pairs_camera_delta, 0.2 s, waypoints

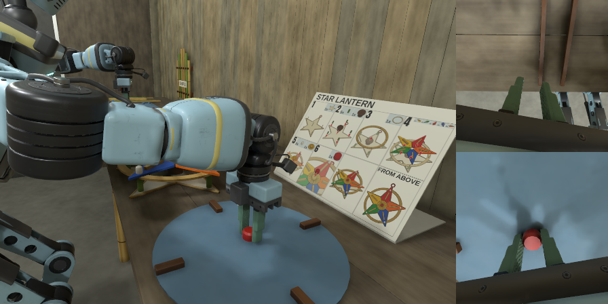R 46 163 565, -2 96 28, 62 23 -74, 28. L -429 -189 1166, -3 95 30, 25 30 -92, 28. Base. Camera 338, 3 -95 -30

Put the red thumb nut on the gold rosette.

R: position x=-8 y=-20 z=+9 rotation rx=+0.4 ry=-12.4 rz=-4.0 grip=-28 | L: position x=+0 y=+0 z=+0 | base forward=+0 left=+0 turn_left=+0.0
